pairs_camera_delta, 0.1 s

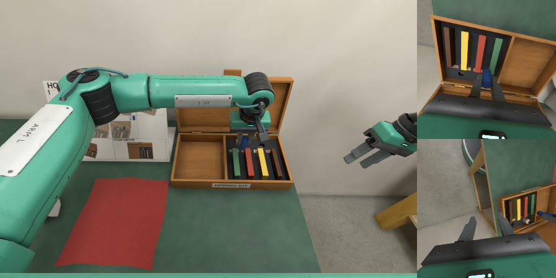R 408 60 533, -34 62 71, -94 -24 -25, 49. L 119 2 647, 0 56 83, -100 -1 1, 21. Base. Head 0 48. Camera 1434, 0 -66 -75

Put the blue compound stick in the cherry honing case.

R: position x=+0 y=+0 z=+0 | L: position x=+45 y=-26 z=+23 rotation rx=+0.5 ry=+0.2 rz=-0.1 grip=-6 | base forward=+0 left=+0 turn_left=+0.0
